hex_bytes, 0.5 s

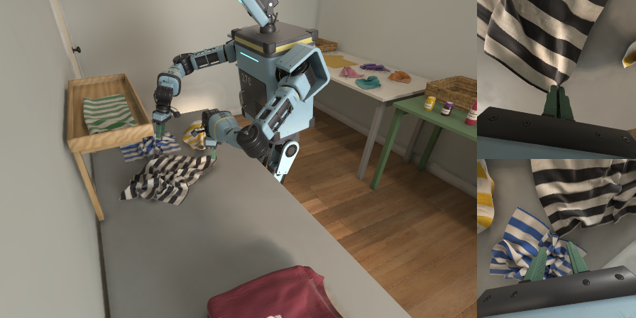R -389 692 1249, -21 97 -11, -22 -16 -96, 39. L -121 764 1159, -1 100 1, 11 0 99, 2. Base. Camera 1611, 0 56 83, 100 0 0

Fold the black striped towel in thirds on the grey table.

96297B8C78858A1739A6455188E7CA8018057A2FFF800800800
